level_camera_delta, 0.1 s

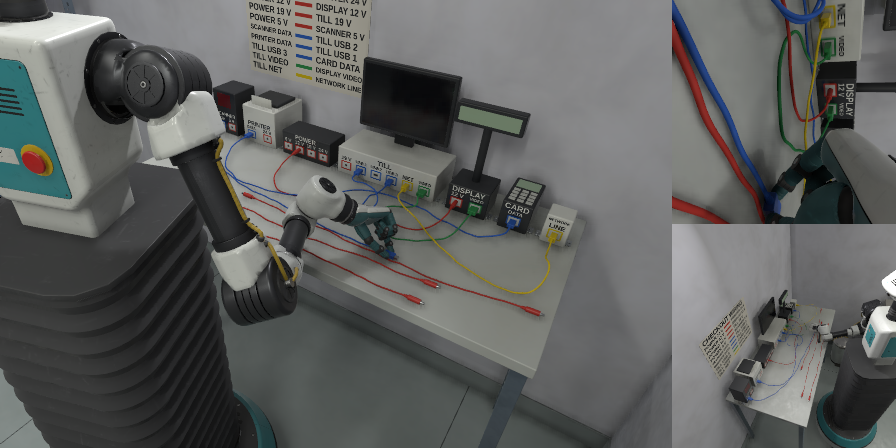R 142 679 832, 56 72 -42, 60 0 80, 3, tips 14 33 125, 18 59 127, 6 44 67, -9 40 60, -21 39 54. Base. Camera 695, 2 59 81, 100 -3 0

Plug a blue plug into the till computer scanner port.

R498477505500495500497t503520493i501479491m500500499r500500498l500500499
